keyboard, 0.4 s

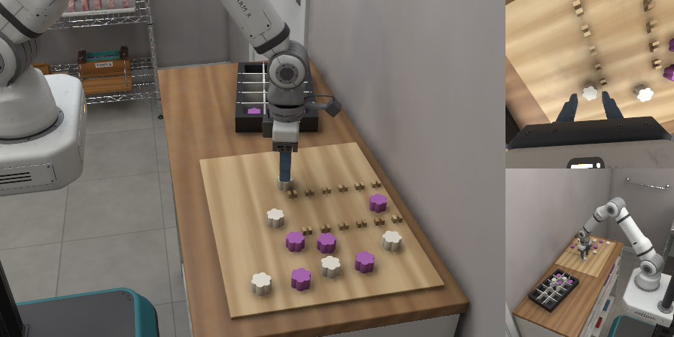R 59 667 953, 0 100 0, -9 0 -100, 46. Base. Camera 723, -1 57 82, 100 1 0

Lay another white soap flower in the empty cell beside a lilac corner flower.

> f14
